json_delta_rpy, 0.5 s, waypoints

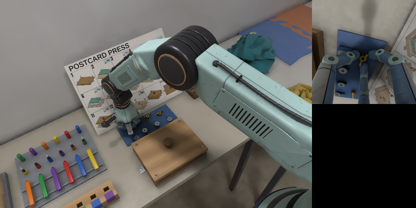R 571 255 800, -1 0 -100, 99 -16 -1, 22, tips 0 -19 146, 16 9 146, -17 10 146. Base. Camera 0 334 1559, 63 -22 -75, -42 -90 -8

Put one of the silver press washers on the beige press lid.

{"arm": {"position": {"x": -0.8, "y": -0.2, "z": -2.1}, "grip": 0.11, "thumb": {"thumb_x": 0.0, "thumb_y": 4.1, "thumb_z": 1.0}, "index": {"index_x": -2.9, "index_y": -1.9, "index_z": 1.0}, "middle": {"middle_x": 3.1, "middle_y": -1.9, "middle_z": 1.2}}}
